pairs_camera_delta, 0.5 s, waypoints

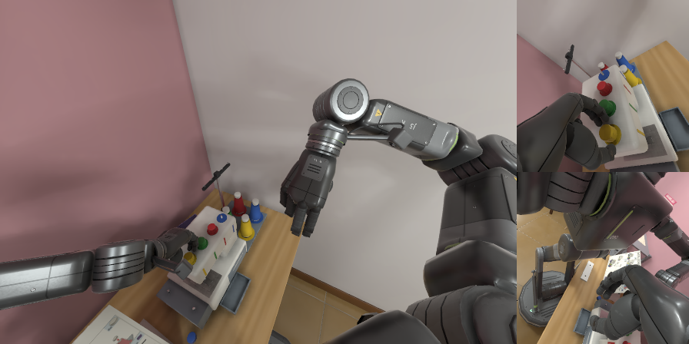R 98 97 348, 0 77 64, -51 55 -66, 34, tips 15 22 125, 23 71 126, 7 71 125, -10 40 66, -21 39 59. L -206 245 499, 0 77 63, -18 62 -76, 37, tips 15 -21 124, 24 -73 125, 7 -73 126, -10 -40 66, -21 -39 60. Base. Camera 781, 0 -77 -64

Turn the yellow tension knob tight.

R: position x=+1 y=+0 z=+1 rotation rx=-0.1 ry=-0.1 rz=+0.1 thumb thumb_x=+0 thumb_y=+0 thumb_z=+0 index index_x=+0 index_y=+0 index_z=+0 middle middle_x=+0 middle_y=+0 middle_z=+0 ring ring_x=+0 ring_y=+0 ring_z=-1 little little_x=+0 little_y=+0 little_z=+0 | L: position x=+1 y=-1 z=+1 rotation rx=+0.3 ry=-46.1 rz=-38.2 grip=+1 thumb thumb_x=+0 thumb_y=+0 thumb_z=+0 index index_x=+0 index_y=+0 index_z=+0 ring ring_x=+0 ring_y=+0 ring_z=+0 little little_x=+0 little_y=+0 little_z=+0 | base forward=+0 left=+0 turn_left=+0.0
